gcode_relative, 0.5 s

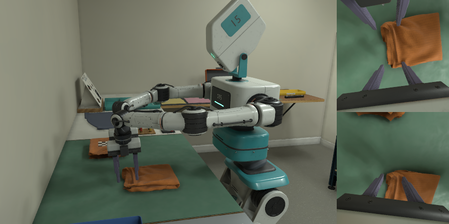R 563 -67 861, -7 6 -100, -100 5 7, 66. L 571 79 861, -8 -5 -100, -100 6 7, 64. Base. Camera 654 1150 1416, -22 -94 -25, -97 23 1

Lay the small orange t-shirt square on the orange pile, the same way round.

T1 G91 G1 X1.1 Y0.8 Z-32.9 A-0.2 B0.6 C0.0 S66.2
T2 G91 G1 X1.3 Y-0.7 Z-33.2 A0.0 B0.4 C0.0 S66.7
